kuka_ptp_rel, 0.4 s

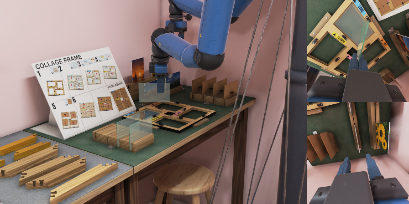R joints 14 36 67 0 -103 -104, 627 -349 229, 1 0 -100, 100 0 1, 43. L joints -26 6 94 6 -87 62, 465 6 123, 14 -18 -97, 58 -78 23, 6. Torso joints 820. Base. Camera -549 1426 614, 57 -77 -30, -81 -59 -1

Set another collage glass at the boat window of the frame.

R: PTP_REL {A1 -0.03, A2 -0.02, A3 0.07, A4 -0.02, A5 -0.04, A6 0.03}
L: PTP_REL {A1 -6.83, A2 7.24, A3 -12.53, A4 5.68, A5 7.25, A6 -12.47}
L: GRIP(0.7)
